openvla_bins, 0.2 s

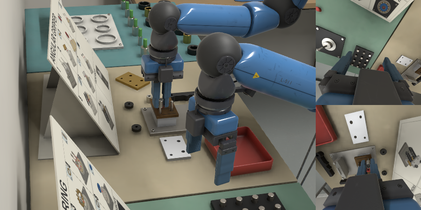R 7 -10 1324, -4 85 53, -97 9 -21, 15. L 93 106 992, -4 85 53, -45 -49 75, 94. Base. Camera 770, 4 -85 -52

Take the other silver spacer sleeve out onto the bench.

128 115 118 128 128 128 0 128 128 128 128 128 128 255 128 128 128
